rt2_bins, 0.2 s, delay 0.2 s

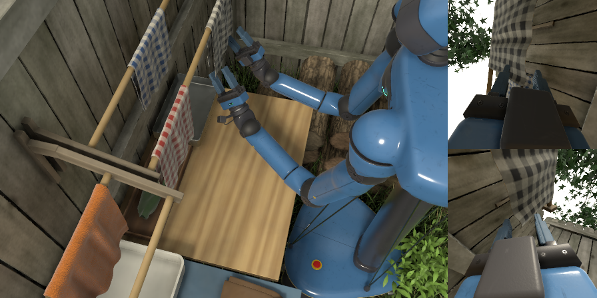R 634 -231 364, 65 -2 76, -76 -11 64, 50. L 610 -50 354, 64 -32 70, 76 11 -64, 50. Base. Camera 155 811 1423, 25 -47 -85, -91 -41 -5

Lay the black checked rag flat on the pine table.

0 126 128 130 128 128 128 195 126 127 130 128 128 128 195 128 128 128
